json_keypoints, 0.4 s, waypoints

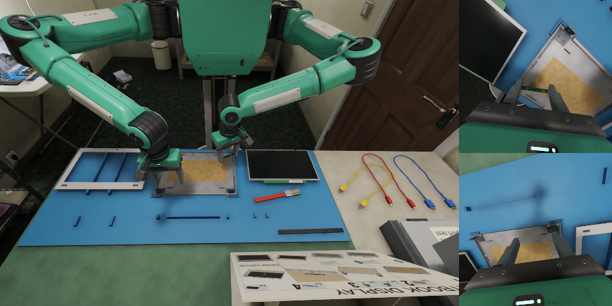R 583 -224 97, 1 7 -100, -10 -99 -7, 70. L 476 -21 75, 0 0 -100, 37 -93 0, 55. Base. Camera 989 -106 640, -68 12 -72, 13 99 5
{"right": {"points": [581.5, -232.4, 216.4, 587.2, -178.9, 100.1, 578.5, -268.1, 93.4]}, "left": {"points": [476.5, -21.2, 194.5, 490.0, -55.4, 74.3, 462.4, 14.1, 74.7]}, "base": [0.0, 0.0, 0.000]}

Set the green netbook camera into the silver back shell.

{"right": {"points": [581.4, -232.6, 216.4, 587.1, -179.2, 100.0, 578.4, -268.4, 93.3]}, "left": {"points": [418.6, -101.9, 192.8, 417.9, -134.2, 72.7, 418.5, -69.4, 72.8]}, "base": [0.0, -0.1, 0.000]}
